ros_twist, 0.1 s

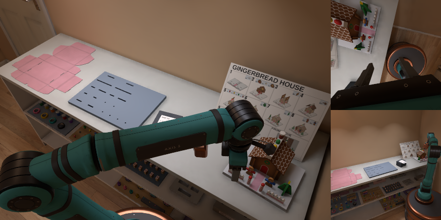R 247 -346 232, 1 -5 -100, -99 -10 0, 70. Camera -227 -277 959, 66 21 -72, 25 -97 -5

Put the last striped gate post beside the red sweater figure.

twist: {linear: {x: -0.141, y: 0.138, z: -0.016}, angular: {x: 0.13, y: -0.05, z: 0.00}}
gripper: {position: 0.070}
